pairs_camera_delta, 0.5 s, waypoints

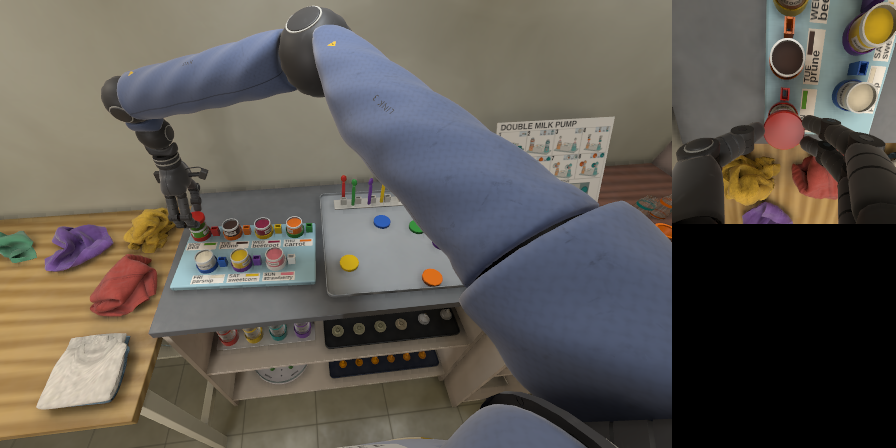R -426 -28 871, 0 71 71, 5 71 -71, 48, tips 0 -37 177, 15 33 178, -15 33 178. Base. Head -15 46. Camera 721, 0 -69 -72

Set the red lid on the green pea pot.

position x=-2 y=+9 z=+9 rotation rx=+0.9 ry=+0.3 rz=-0.3 grip=-15 thumb thumb_x=+0 thumb_y=+4 thumb_z=-1 index index_x=+0 index_y=-2 index_z=-1 middle middle_x=+0 middle_y=-2 middle_z=+0 | base forward=+0 left=+0 turn_left=+0.0
